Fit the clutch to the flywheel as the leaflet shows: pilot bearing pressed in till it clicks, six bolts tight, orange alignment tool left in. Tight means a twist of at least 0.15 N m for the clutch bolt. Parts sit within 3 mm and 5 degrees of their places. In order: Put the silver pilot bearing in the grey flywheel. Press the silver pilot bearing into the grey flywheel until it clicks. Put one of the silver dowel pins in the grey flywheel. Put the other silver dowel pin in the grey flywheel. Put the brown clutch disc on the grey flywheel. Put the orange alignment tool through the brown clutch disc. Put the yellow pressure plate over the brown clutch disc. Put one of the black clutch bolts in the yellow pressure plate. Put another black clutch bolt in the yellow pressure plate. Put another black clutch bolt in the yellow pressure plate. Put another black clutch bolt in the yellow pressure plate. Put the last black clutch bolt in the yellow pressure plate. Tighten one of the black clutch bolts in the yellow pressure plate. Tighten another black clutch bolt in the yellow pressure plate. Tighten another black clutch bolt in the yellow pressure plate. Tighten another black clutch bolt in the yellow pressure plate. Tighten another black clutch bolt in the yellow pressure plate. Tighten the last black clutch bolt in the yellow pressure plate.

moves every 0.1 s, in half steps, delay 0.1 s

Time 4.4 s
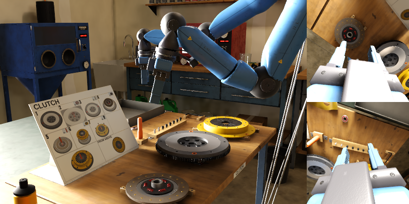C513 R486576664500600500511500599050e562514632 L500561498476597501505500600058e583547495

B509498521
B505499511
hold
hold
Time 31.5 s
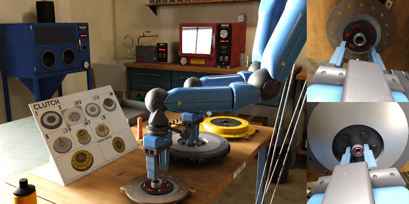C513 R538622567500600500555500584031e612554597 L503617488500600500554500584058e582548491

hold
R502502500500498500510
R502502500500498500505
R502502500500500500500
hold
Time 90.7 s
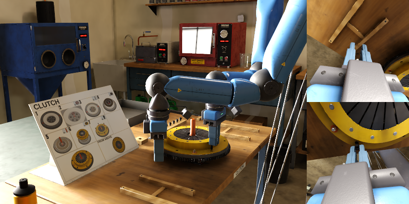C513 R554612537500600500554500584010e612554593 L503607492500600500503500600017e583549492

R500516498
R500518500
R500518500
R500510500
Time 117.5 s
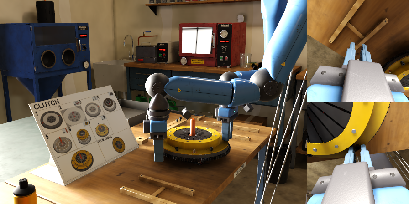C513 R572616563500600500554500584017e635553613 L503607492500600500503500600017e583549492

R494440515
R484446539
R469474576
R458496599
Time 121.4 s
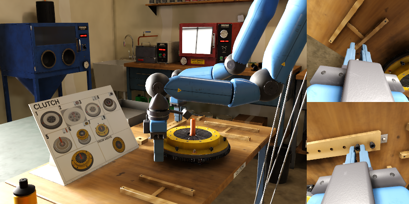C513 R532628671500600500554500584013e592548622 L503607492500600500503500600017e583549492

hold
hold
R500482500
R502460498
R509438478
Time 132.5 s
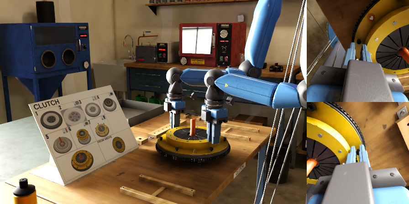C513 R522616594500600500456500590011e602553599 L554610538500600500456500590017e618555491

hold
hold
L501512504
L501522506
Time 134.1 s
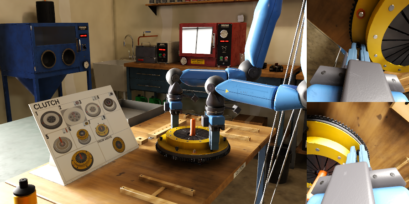C513 R522616595500600500491500600010e602553599 L555616538500600500491500600011e619555491

R503504506498620500500 L495500493500618500500
R503504506500620500500 L495500495500618500500
R505504503500620500500 L493500495500618500500
R506504501498620500500 L491500497500618500500
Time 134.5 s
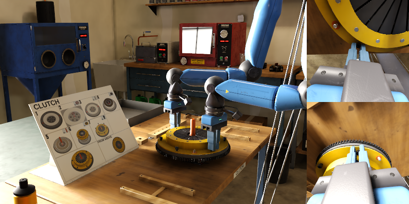C513 R523617597500600500579500561010e602553600 L554617536500600500579500561011e619555491

R506504499498618500500 L492500499500618500500
R506504497500618500500 L492500501500618500500
R505504495500620500500 L492500503500618500500
R505504495500620502500 L493500505502618500500
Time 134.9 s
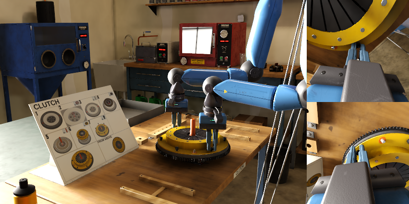C513 R525617598501600500597500477010e604554600 L552617536500600499597500476011e618555491

R503504493500620502500 L493500507502620500500
R503504491500612500510 L495500507500610500510
R499504494498570500507 L499500504500568500507
R497504496498516502500 L500500502502516500500
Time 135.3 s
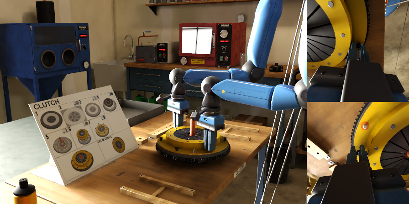C513 R526617597501600500554500416010e605554600 L551617537500600499554500416011e617555492

R494504501500454502500 L502498498502454500500
R492504503500406500500 L503500495500406500500
R495500505500386498500 L505500495500386498500
R494498503500384500500 L508500497500382500500
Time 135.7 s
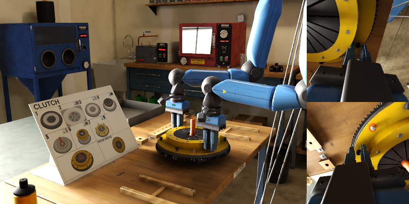C513 R525617597500600500581500441017e605554600 L551617537500600500581500441018e618555492

R494498501500382500500 L510500498500382500500
R494498501500382500500 L510500500500382500500
R492498499500382500500 L508500501500382500500
R491498497500382500500 L507500503500382500500
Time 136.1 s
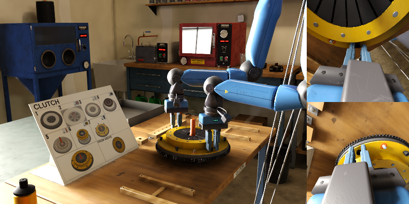C513 R523617597500600500597500526017e603554600 L553617536500600500597500526018e619555491

R493498495500382500500 L505500505500382500500
R495500493500382500500 L505500505500382500500
R497500492500382500500 L503500508502382500500
R499500492500382500500 L503498508502382500500
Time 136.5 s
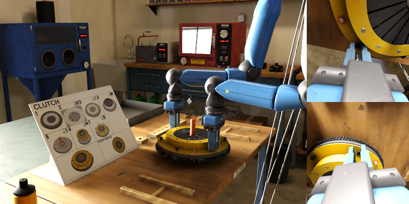C513 R522617596500600500540500592017e602553600 L554617537500600500540501592018e619555491

R501500492500382500500 L501498508500382500500
R503498493500390500482 L499500508500390500482
R501498496500432500500 L497500505500430500500
R500500500500484498500 L498500500500484500500
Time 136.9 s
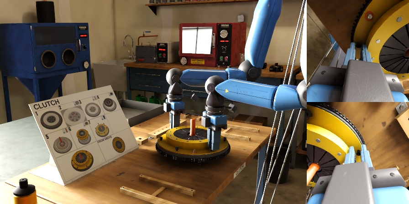C513 R522617595500600500460500592017e602553599 L554617539500600500460500592018e618555491

R498502502500546498500 L501500496500546500500
R499500506500594500500 L503500493500594500500
R501500508500614500500 L501500494500614500500
R503500508500618500500 L499500492500618500500
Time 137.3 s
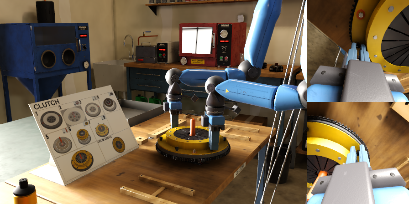C513 R522617596500600500502500600011e601553600 L554617538500600500502500600011e619555491

R505500505500618500500 L497500492500618500500
R505500503500618500500 L497500492500618500500
R507500503500618500500 L495500495500618500500
R508500501500618500500 L493500497500618500500
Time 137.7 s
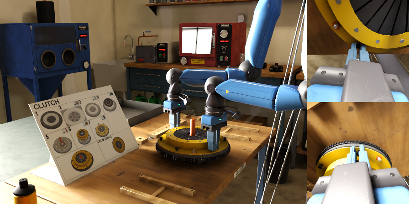C513 R522617597500600500572500569010e602553600 L554617537500600500572500569011e619555491

R508500499500618500500 L493500497500618500500
R508500497500618500500 L492500499500618500500
R505500495500618500500 L492500501500618500500
R505500493500618502500 L492500503500618500500
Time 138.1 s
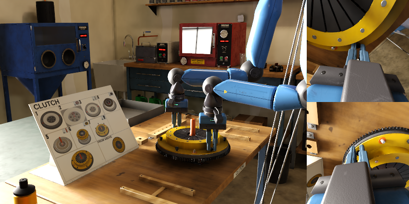C513 R524617598500600500599500487010e604554600 L552617536500600500599500487011e618555491

R503500491500618502500 L493500505500618500500
R500500490498610502510 L495500505500610500510
R499500492498568502507 L496500503500568500507
L498500500500524500500
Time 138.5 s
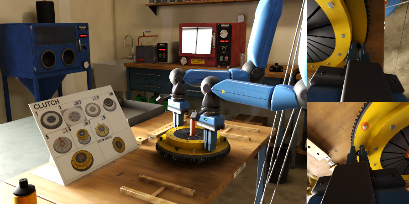C513 R526617597500600500548500412010e606554600 L551617537500600500549500413012e617555492

hold
R498500498500500500500
hold
hold
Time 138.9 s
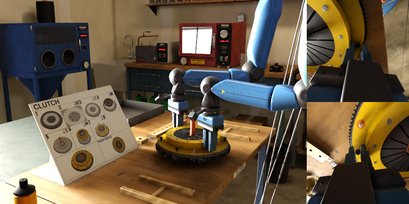C513 R525617596500600500544500410017e605554600 L551617537501600500544500410020e617555492

hold
hold
hold
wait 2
L502500500
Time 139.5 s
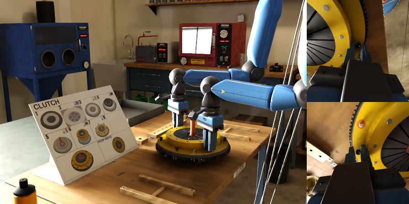C513 R525617596500600500544500410017e605554600 L551617537500600500545500411018e617555492

hold
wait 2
R498500502500450500500 L504500497500450500500
R495500505500400500500 L505500495500402500500
R493498505500384500500 L507498495500384500500
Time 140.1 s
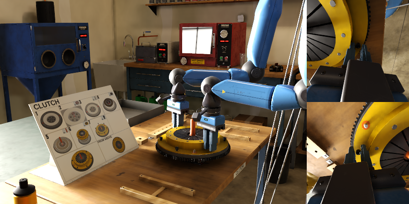C513 R525617596500600500557500418017e605554600 L551617537500600500558500418018e617555492

R495498505500384500500 L508498497500382500500
R494500503500382500500 L508500499500382500500
R492500499500382500500 L508500499500382500500
R491500497500382500500 L508500501500382500500
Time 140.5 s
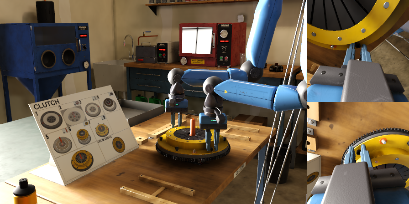C513 R524617597500600500600500504017e604554600 L553617536500600500600500504018e619555491

R493500497500382500500 L507500503500382500500
R493498495500382500500 L507500505500382500500
R495498493500382500500 L505500507500382500500
R497500492500382500500 L503500508500382500500
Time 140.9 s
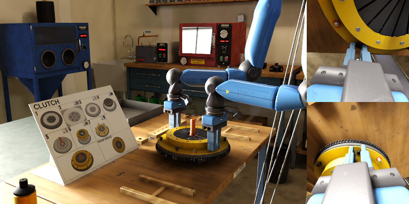C513 R522617596500600500559500581017e602553600 L554617537500600500559500581018e619555490

R499500494500382500500 L501498508500382500500
R501500494500382500500 L501498508502382500500
R503500491500390500482 L499500506502390500482
R503500495500432500500 L499500504500432500500
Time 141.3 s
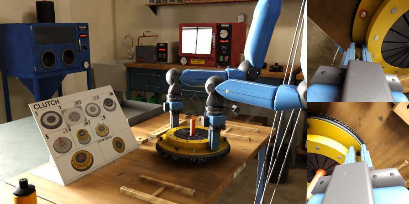C513 R522617595500600500475500597017e602553600 L555617539500600500475500597018e619555491

R500500500500484500500 L500500502500484500500
R499500504500546500500 L501500496500546500500
R499500506502594500500 L503500493500594500500
R499500506502614500500 L501500492500614500500
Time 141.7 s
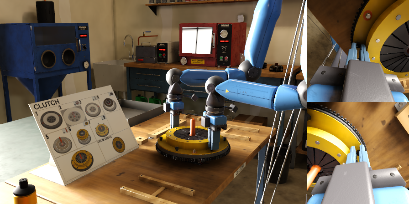C513 R522617595500600500480500598011e602553600 L555617539500600500480500598011e619555491

R501500506500618500500 L501500492500618498500
R503500506498618500500 L499500492500618500500
R505500505500618500500 L497500492500620500500
R507500503500618500500 L495500495500620500500
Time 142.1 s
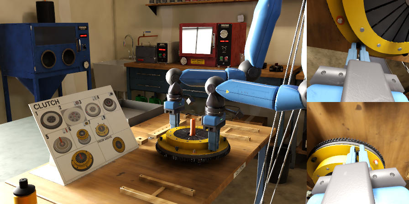C513 R522617597500600500564500577010e602553600 L554617537500600500564500577011e619555490

R506500501500618502500 L493500497500618500500
R506500499500618502500 L494500499500618500500
R506500497498618500500 L494500499500618500500
R505500495498618500500 L494500501500618500500
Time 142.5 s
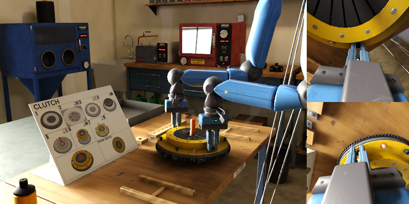C513 R524617598500600501600500498010e604554600 L553617536500600500600500498011e619555491

R505500493500618502500 L494500503500618500500
R503500491500618502500 L495500505500618500500
R503500491500610502510 L497500507500610500510
R499500492498568502507 L501500504500568500507
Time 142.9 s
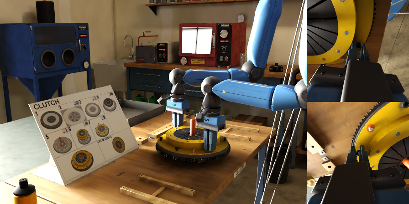C513 R526617597501600500561500421010e605554600 L551617537500600500562500421011e617555492

R495500497498516502500 L502500500500516500500
R494500499500454502500 L502498498500454500500
R492500501500404500500 L503500495500406500500
R490500503500384500500 L505500495500386500500
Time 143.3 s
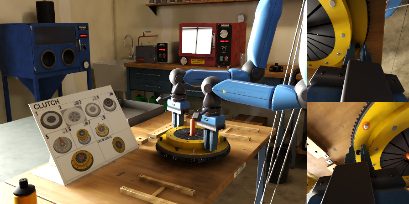C513 R525617596500600501566500424017e605554600 L551617537500600500566500425018e617555492

R493500505498382500500 L508500497500382500500
R494498503498382500500 L508500499500382500500
R494498501500382500500 L508500501500382500500
R493500497500382500500 L508498501500382500500
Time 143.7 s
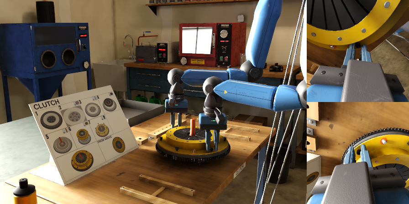C513 R524617597500600500600500504017e604554600 L553617536500600500600500504018e619555491

R491500495500382500500 L509498503500382500500
R493498495500382500500 L507500505500382500500
R495498495500382500500 L505500505500382500500
R497500492500382500500 L503500508500382500500
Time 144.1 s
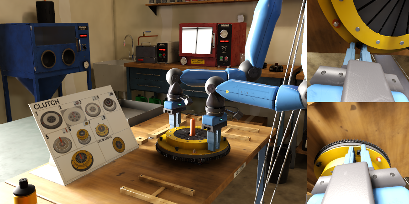C513 R522617596500600500559500581017e602553600 L554617537500600500559500581018e619555490

R499500492500382500500 L501500508500382500500
R501500494500382500500 L499500508502382500500
R501500494500390500482 L499498506502390500482
R501500494500432500500 L499500504500432500500
